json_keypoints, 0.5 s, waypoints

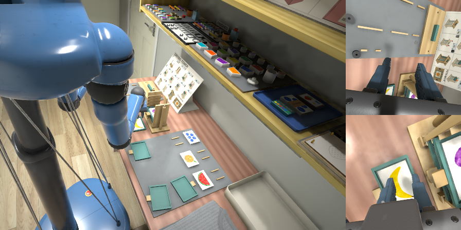R 444 134 62, 22 20 -95, 88 -47 11, 32. L 421 380 209, 53 0 -85, 82 -23 52, 46. Base. Camera -145 -694 954, 56 52 -64, 77 -62 17
{"right": {"points": [417.5, 109.5, 176.6, 421.2, 146.1, 59.4, 467.2, 121.7, 64.9]}, "left": {"points": [357.1, 379.8, 311.1, 447.7, 372.0, 226.2, 393.6, 387.3, 192.4]}, "base": [0.0, 0.0, 0.000]}

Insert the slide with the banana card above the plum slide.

{"right": {"points": [416.9, 109.2, 176.8, 421.4, 145.7, 59.6, 467.4, 121.4, 65.4]}, "left": {"points": [357.1, 379.6, 311.2, 447.7, 371.8, 226.3, 393.6, 387.2, 192.5]}, "base": [-24.5, 16.5, -0.045]}
